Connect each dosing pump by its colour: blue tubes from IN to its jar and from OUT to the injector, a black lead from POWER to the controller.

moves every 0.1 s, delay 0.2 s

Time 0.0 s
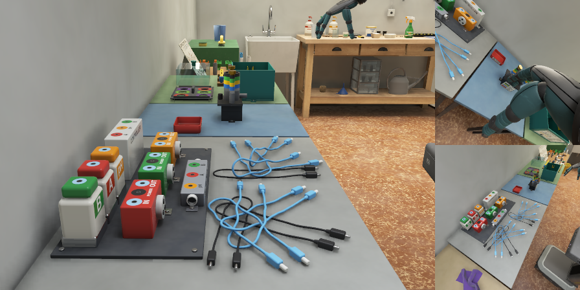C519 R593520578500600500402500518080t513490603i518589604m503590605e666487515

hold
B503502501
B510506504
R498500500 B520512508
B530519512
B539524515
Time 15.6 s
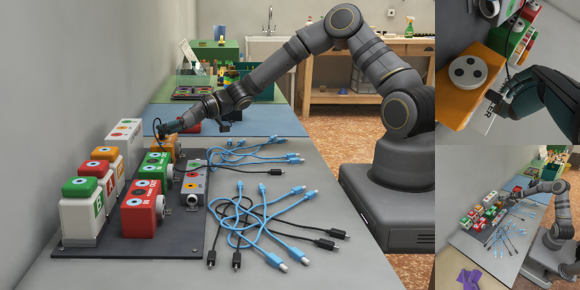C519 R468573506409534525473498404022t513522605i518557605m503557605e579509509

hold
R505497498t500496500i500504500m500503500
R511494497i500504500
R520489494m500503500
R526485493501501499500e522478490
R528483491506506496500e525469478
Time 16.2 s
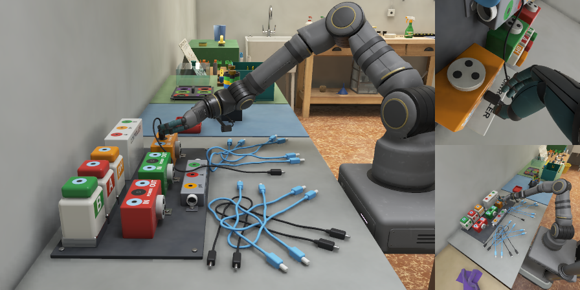C519 R470571506409534525473498404028t512519605i518560605m503559605e581507509

R528484491513511492500
R525488490522513488500
R523492491530513485500
R524496491534511482500
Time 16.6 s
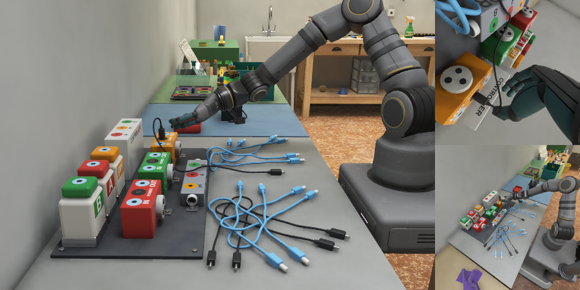C519 R479566503414536536465510407029t512518605i518560605m503560605e589497500

R527497490535510480500
R534499489533511477500
R540500488529513475500
R544502488523513473500
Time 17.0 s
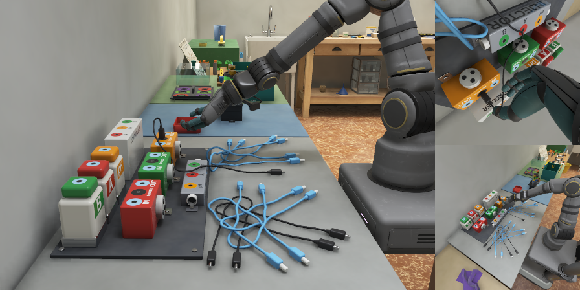C519 R487565501426534558461549422029t512518605i518560605m503560605e593488481

R548504488517513471500
R552508487509512467500
R555511485501512464500
R554512485491511463500
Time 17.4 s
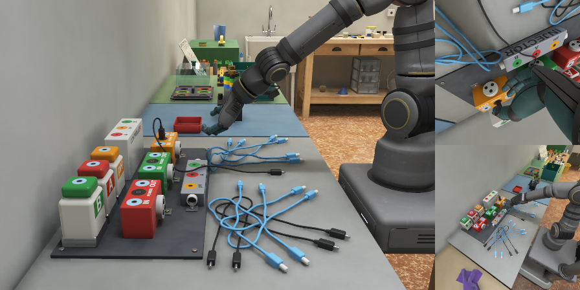C519 R502566498446538575470575441029t512518605i518560605m503560605e598485468

R550513486484511463500
R543513489477510466500
R536513491473510468500e485505538
R529513494469510471500
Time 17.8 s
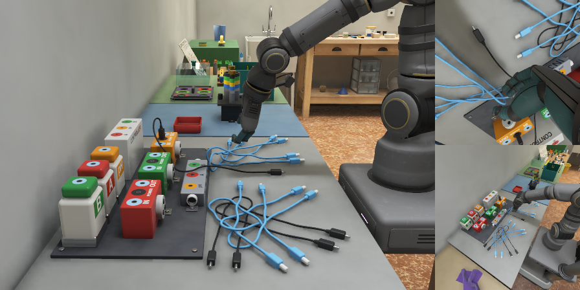C519 R519571494475562574492575435029t512518605i518560605m503560605e599485467

R524512497467510473500
R519512500467512475500
R515512501467513476500
R511514502466513478500
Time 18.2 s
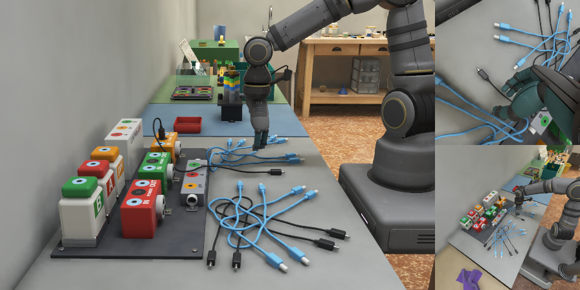C519 R529576492504586551503551414029t512518605i518560605m503560605e593488483

R509515503465511480500
R508520503468507485500
R507522503473503490500
R505518501482501495500
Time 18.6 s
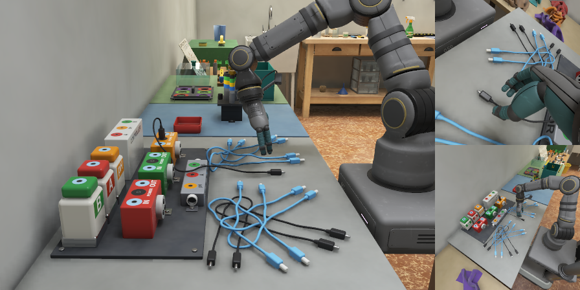C519 R533580491528595516500516401029t512518605i518560605m503560605e586498500

R503511500490500498500
hold
hold
hold
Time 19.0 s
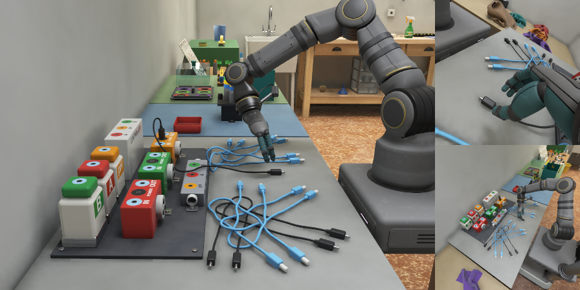C519 R535585491533595500499501400029t512518605i518560605m503560605e584504507

hold
R501510499500501500500
R503519499500502499500
R503525499
R502524499
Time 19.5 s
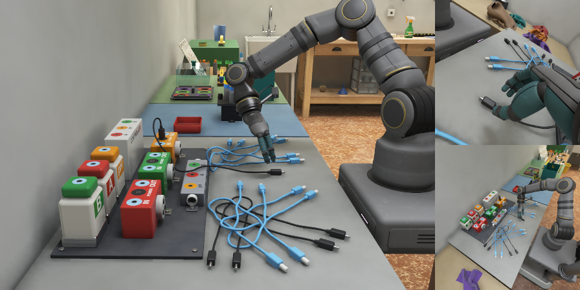C519 R535586491533595500499500400029t512518605i518560605m503560605e584505508

R501519499
R500514500
R500509500
hold
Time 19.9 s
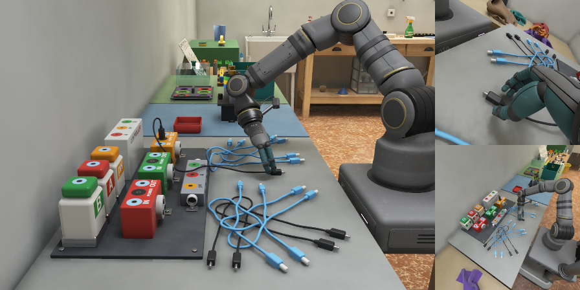C519 R536593490533594500498500400029t512518605i518560605m503560605e582508510

hold
hold
R500501501
R500500501m500501502
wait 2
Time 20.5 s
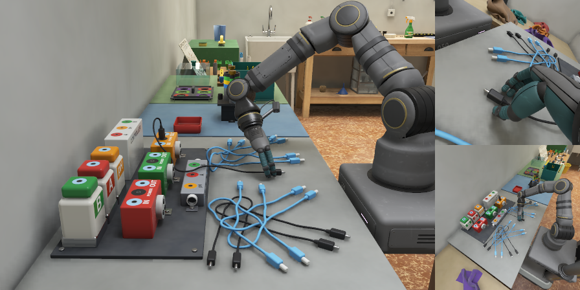C519 R536595490533594499498500400029t512518605i518560605m504560604e582508510

Rm499501501
hold
Rm499502501
hold
Rt500503500i500498500m500498501
Rt500505500i500496500m500495500
Rt500505500i500496500
Rt500505500i500496500m500494500
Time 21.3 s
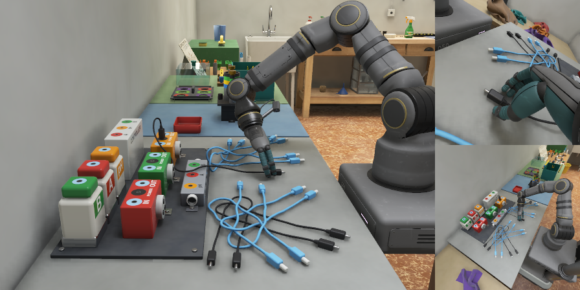C519 R536594490533594499498500400028t513519605i518559605m503560605e582508510

Rt500504500i500496500m500495500
Rt500504500i500496500m500495500
Rt500504500i500496500m500495500
Rt500504500i500495500m500496500
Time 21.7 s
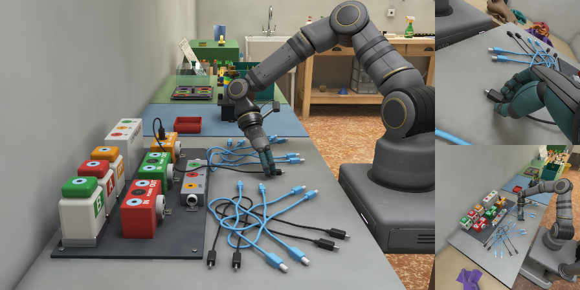C519 R536594490533594499498500400016t513525605i518554605m503553605e582508510

Rt500505500i500495500m500496500
Rt500500499i499500500m500496501
Ri500501500m500496501
Rt500506499i500496499m500501500
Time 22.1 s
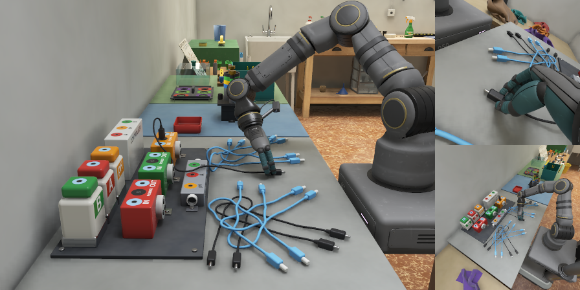C519 R536594490533594499498500400009t513528605i518551606m504548605e582508510

Rt501513497i500492498m500500499
Rt501518495i499489496m500498498
R499499500
R498492500i499489496m500496498
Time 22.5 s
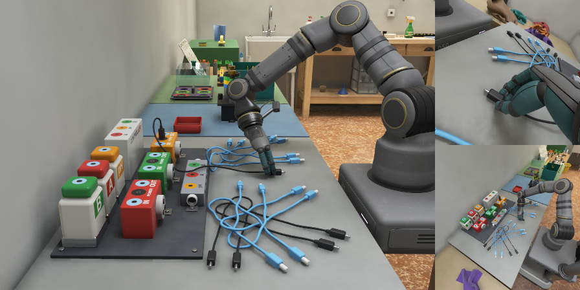C519 R536594490533594499498500400008t513529605i518551606m504548605e582508510

R496481500500500501500
R490468500503503504500t502511496i500492497m500498499
R482457501507507509500
R471451502513513515500e521469473
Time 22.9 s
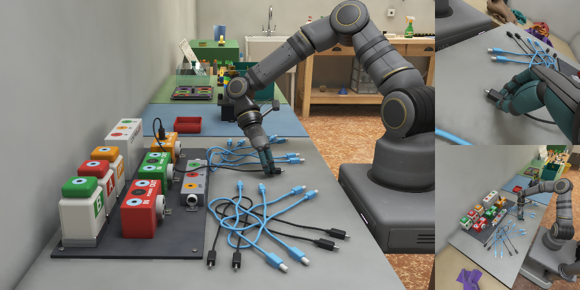C519 R535592490533594500498500400007t512529605i518550605m503548605e583506508

R460449502517517521500
R449450502520520525500
R440453502521520526500
R432457502520520526500t501513496i499491497m500497499
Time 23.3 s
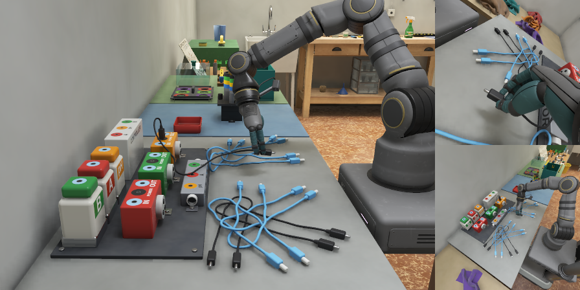C519 R525577491518598509483512402008t512529604i518551605m503548605e590496499

R428461503519519525500t502514496i499490497m500496499
R425466504519518525500t502516494i499489496
R423470504518518524500
R421474504518518524500m501496498
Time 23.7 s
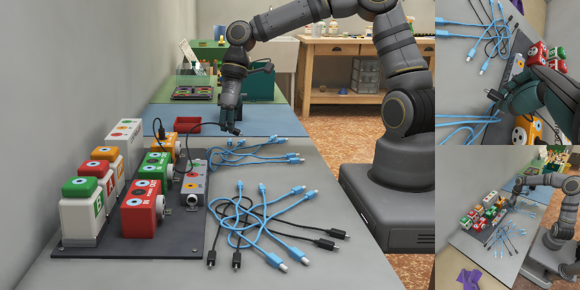C519 R504564493496596529458525413007t512529604i518551605m503548605e588492491

R419477504518518524500
R420481504519518524500
R423485503519518524500
R429490502519517524500
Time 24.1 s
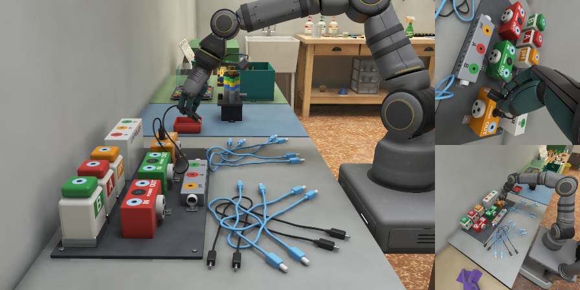C519 R480556495481585549436527428007t512530604i518551605m504548605e579495487

R437493502518516523500
R446497501517514521500
R454499501516513520500
R462501500516513518500
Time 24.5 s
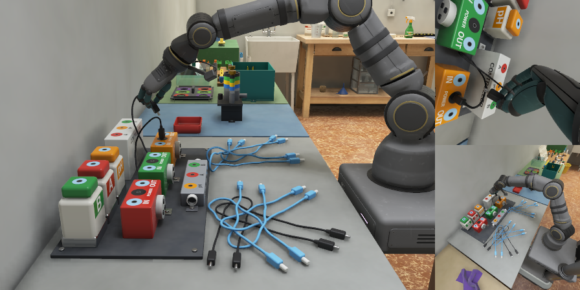C519 R458552497474568568418522447007t512530604i518551605m504548605e566500478

R468503500515513518500
R474505500515513517500
R478508499515512517500e478527467
R482512499513510515500
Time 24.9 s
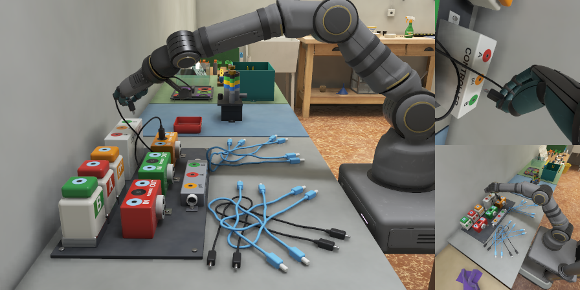C519 R447552498474552581408512462007t512530604i518551605m504548605e558507467

R486515499511508513500
R491512500
R495507500504503505500t501511497i500491498m500497499
hold
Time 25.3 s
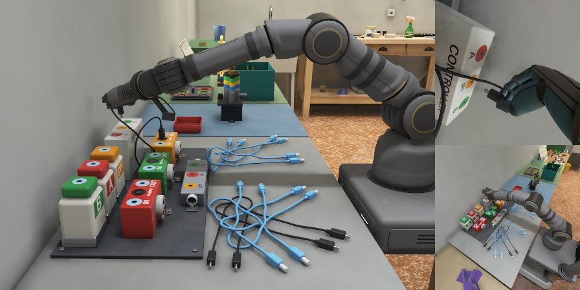C519 R441555498476537590404502474007t512530604i518551605m504548605e553515460

hold
Ri499491497
hold
hold
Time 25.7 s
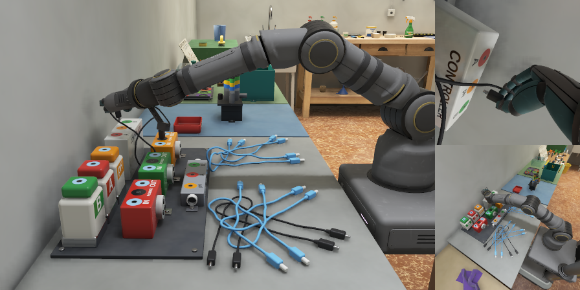C519 R441556498477534591403500475008t512529605i518550606m504549605e552516459

hold
hold
R501500501
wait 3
R503504500499500506500
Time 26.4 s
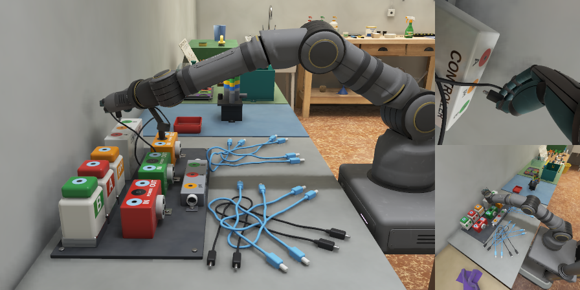C519 R441556498477534591403500475008t511529605i518550606m504549605e552516459

R506508500497500510500
R506510500497500510500
R504510500
R501510501
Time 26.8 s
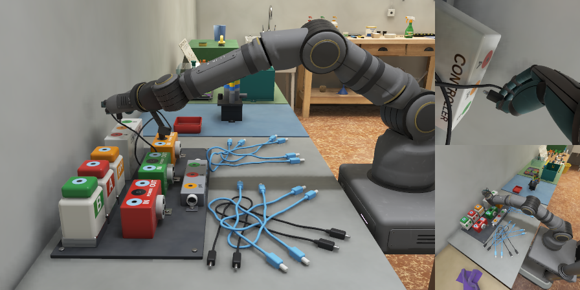C519 R442558497474534590403492475008t511529605i518550606m504549605e553515457

R500510501
R500507501
R501505500
hold
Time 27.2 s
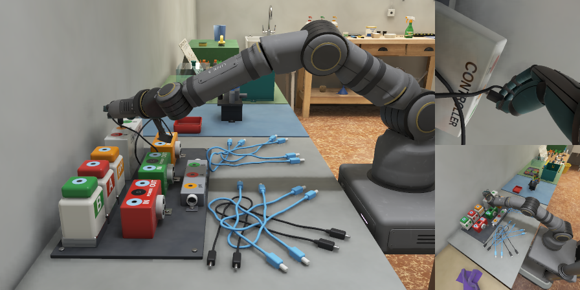C519 R442561498474534590404490476008t511529605i518550606m504549605e552516456

R501502500t503514495i499490496m500495498
Rt504515495i499489496
Rt504517494m500494498
hold
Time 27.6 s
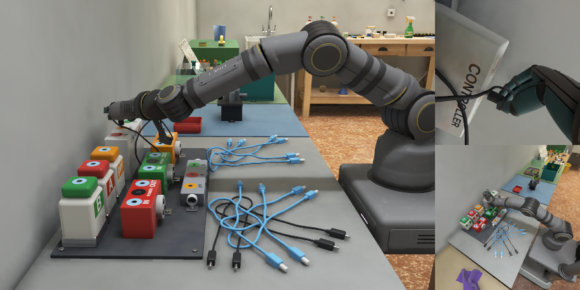C519 R442561497474534590404490476007t510529605i517550606m504549605e552516455

hold
R500504501t505523490i499484493m500492496
R499506501t505527488i499481492m500491496
R500511502m501491495
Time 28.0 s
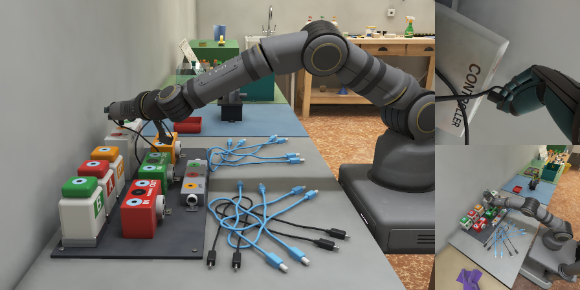C519 R442562497473534590404490476007t510529604i517550606m503548606e552516455

R501515502t506527488
R503518503t506528487m501490495
R504520504
R503519503
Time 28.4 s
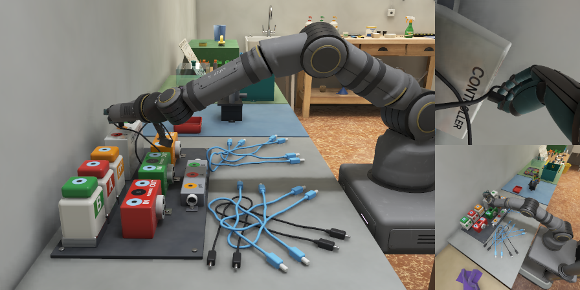C519 R442563497473533590404489475006t509530604i522549606m504550605e552517455

R503517501
R502516501
hold
hold
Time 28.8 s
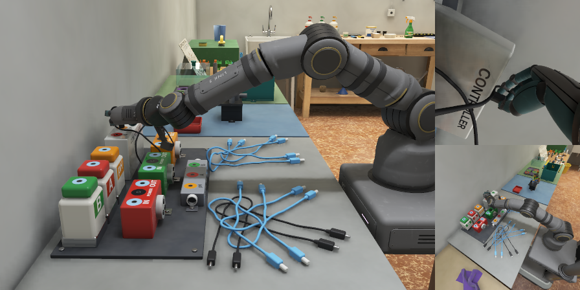C519 R443564497473532591404487475006t508531604i522549606m502550605e552518454

R499508501
R497502501
R496498501
R497496501
R498496501
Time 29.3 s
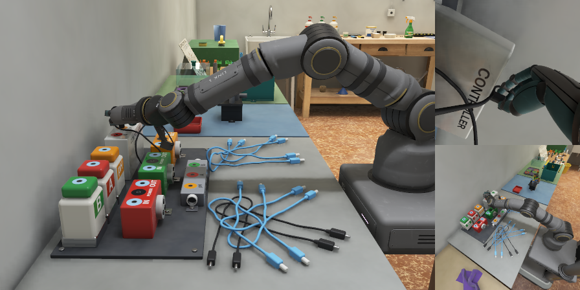C519 R443564497473533590404489476006t509530604i522548606m503549605e552518455

hold
hold
hold
hold
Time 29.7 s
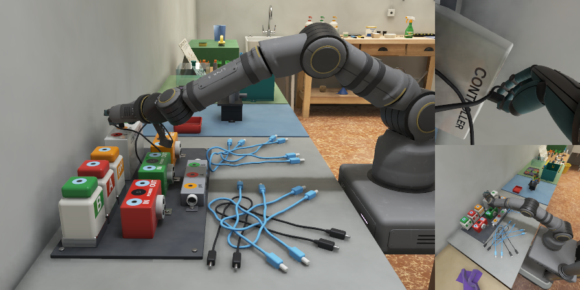C519 R442563497474534590404490476006t510530605i523548606m503548605e552517455

Rt505520491i494488494m500494497
Rt503505497i495499498m500502499
Rt503494500i496507500m500508501
Rt503493500i499509500m500509501
Rt502493500i499509500m500507501
R500500501i500505500m500503500
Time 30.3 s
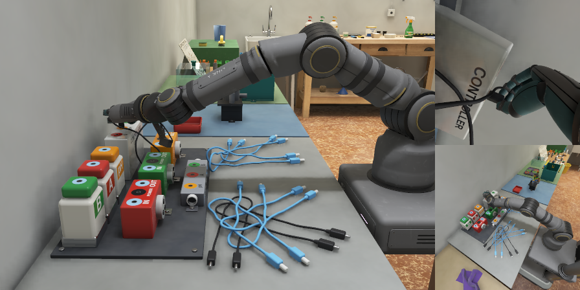C519 R442563497474534590404490476013t512526604i518551605m503552605e552517455

Rt500499500
Ri500501500
Ri500499500
hold
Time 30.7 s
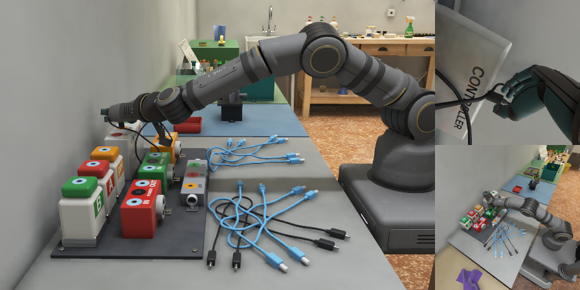C519 R442563497474534590404490476023t513522604i518557605m503557605e552517455

hold
R501497495t500497500i500503500m500503500
R503493489
R506488480
R509485475500499499500
R515484475502492494500
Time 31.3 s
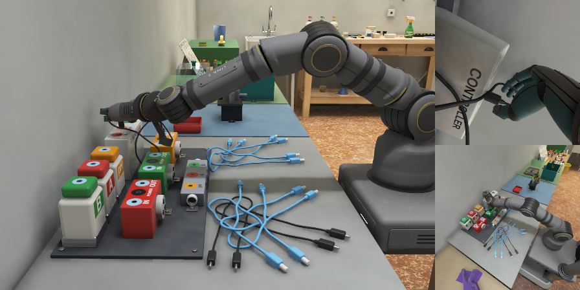C519 R443561495474534590404490476028t513519604i518560605m503560605e553516454

R522483481503484487500
R531486491503476481500
R541490501501470477500
R554495510499468475500
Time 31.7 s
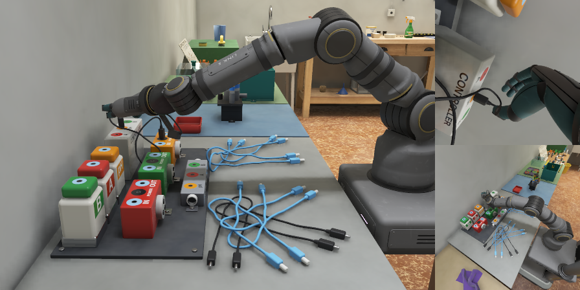C519 R448556488466535587407500463028t513519604i518560605m503560605e560506454

R567500517498467474500
R577504523496470475500
R583507526495473477500
R584511528493477479500
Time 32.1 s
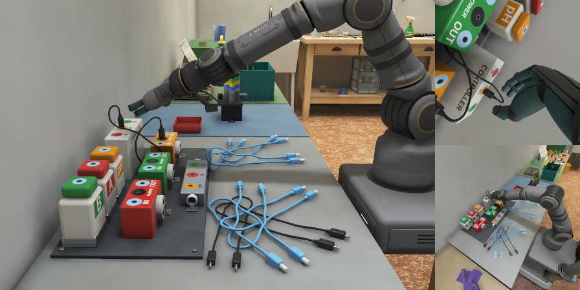C519 R465555491449546572428522434028t513519604i518560605m503560605e577493462

R584513529492480481500
R583514530491483483500
R582515530491484484500
R581516530491486483500
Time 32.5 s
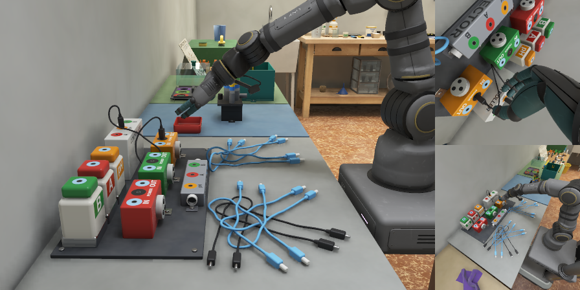C519 R490559499444562556450529418028t513519604i518560605m503560605e593486468

R580518530491486483500
R578521530491486481500
R577523530490485478500
R572525529491483473500
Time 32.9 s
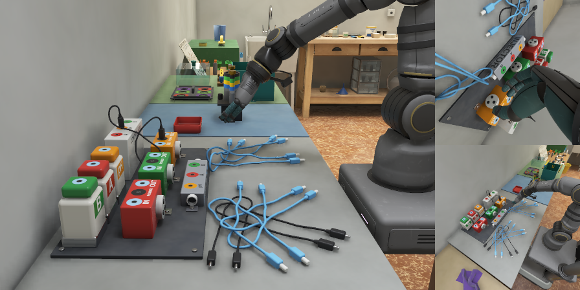C519 R515564507448575541469529409028t513519604i518560605m503560605e602485472

R566526528491480469500
R554525524493477467500e443513507
R541523519494474465500e437519508
R530521515493473465500e433526509
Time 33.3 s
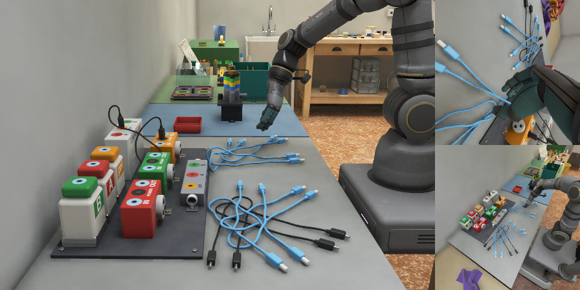C519 R537573515466591525496525403028t513519604i518560605m503560605e593487474

R523521512491475466500
R518524511489480471500
R513527508488486477500
R509521506491492485500
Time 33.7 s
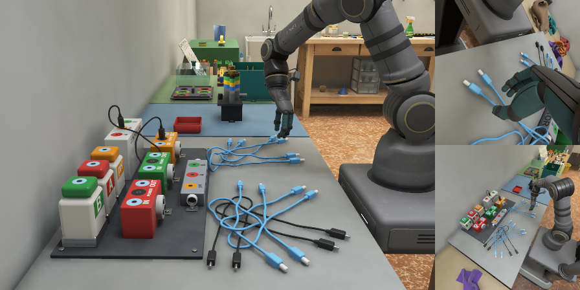C519 R546580519495599511530512405028t513519604i518560605m503560605e573495477

R505513503
hold
hold
hold
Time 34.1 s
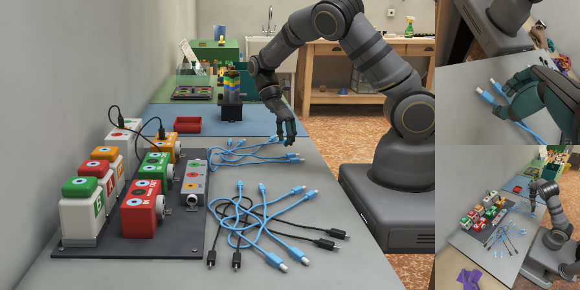C519 R549585520507600503537500407028t513519604i518560605m503560605e566502481

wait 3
R499500500
hold
hold
R499504498503500492500t500504500i500496500m500496500
R499508497506499485500t500507499m500497499
R498512495509499479500t500502500i500499500m500498500
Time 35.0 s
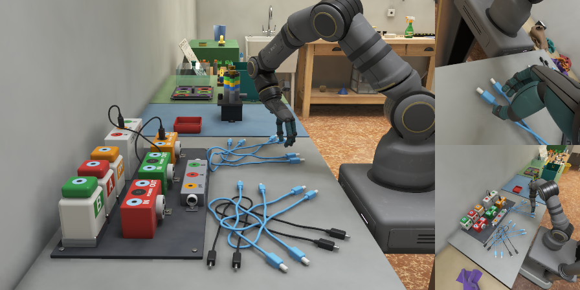C519 R549585520509600504537500407027t513519604i518559605m503560605e565502481

R499514495509499478500t500504499i500498499m500498499
R499517496507499483500t501512497i500492498m500495499
R500519498t500502500i500498500m500499500
R500517500t501509498i500494499m500497499
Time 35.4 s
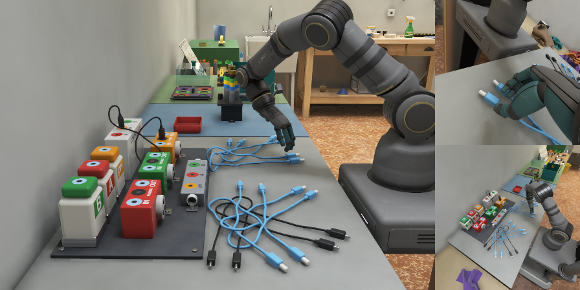C519 R549589518530595512538500408017t513526603i518555604m503556605e559508478

R500514500t499493502i500504501m500502501
hold
hold
Ri500503501
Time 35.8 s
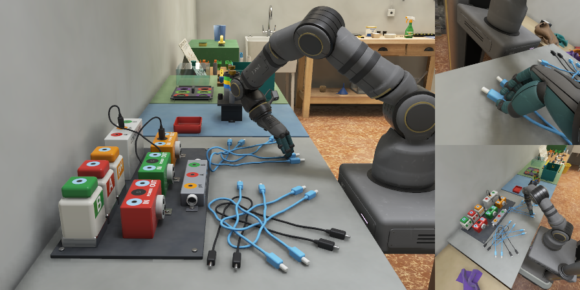C519 R549594518533593514538500408016t513526604i518554604m503555605e556511478

hold
Ri500500501
Ri500499500
hold
hold
R501501500m500501501
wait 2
Rm501502501
hold
Rm500503501
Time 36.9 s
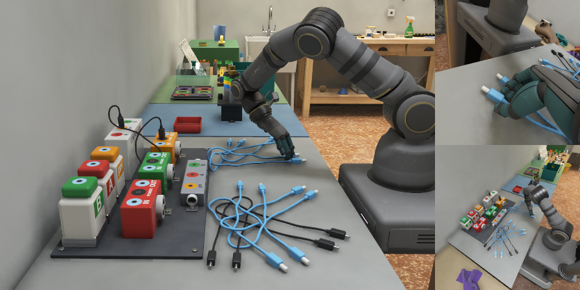C519 R550594518533593514538500408020t512523605i518556605m504555605e556511478

Rm500503501
hold
Rt500505500i500495500m500496501
Rm500496500
Rt500505500i500495500m500495500
Rt500505500i500494500m500495500
Rt500500499i500499500m500495500
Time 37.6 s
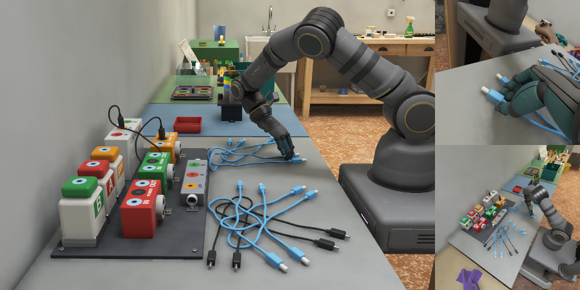C519 R550594518533593514538500408012t513527605i518552606m504552605e556511478

Rm500496500
Rt500500499m499495500
hold
Rt501505499i500495499m500500499
